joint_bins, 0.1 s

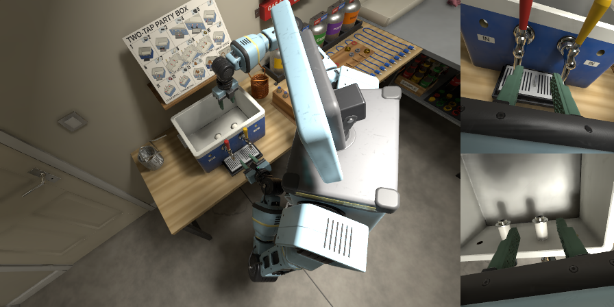R joints 120 48 -102 103 97 -85 -94, 481 -250 299, 10 1 -100, -53 -85 -6, 54. L joints 33 25 -72 137 -18 -66 -132, 328 -38 184, 73 -57 -37, -61 -79 1, 41. Torso joints 499. Base. Camera 121 352 1079, 29 -39 -87, -93 -33 -16

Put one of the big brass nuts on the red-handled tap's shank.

128 129 128 129 128 128 128 126 128 127 128 128 128 127 128 94 128 127 126 127
